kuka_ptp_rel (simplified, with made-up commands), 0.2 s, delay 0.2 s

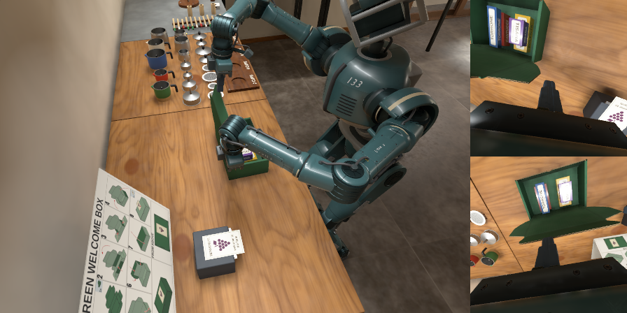R joints 123 34 -103 91 -69 93 -122, 486 -159 1084, 11 -2 -99, 7 100 -1, 0. L joints 93 29 -86 81 102 -84 47, 527 86 960, -2 -27 -96, 7 96 -27, 0. Torso joints 337. Base. Camera 692 709 1685, -19 -66 -73, -95 30 -2

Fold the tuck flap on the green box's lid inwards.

R: PTP_REL {A1 0.13, A2 1.33, A3 0.01, A4 3.49, A5 -0.78, A6 -1.11, A7 2.06}
R: GRIP(0.1)
L: PTP_REL {A1 -0.01, A2 -0.08, A3 -0.01, A4 -0.15, A5 0.01, A6 -0.02, A7 -0.07}
L: GRIP(0.2)
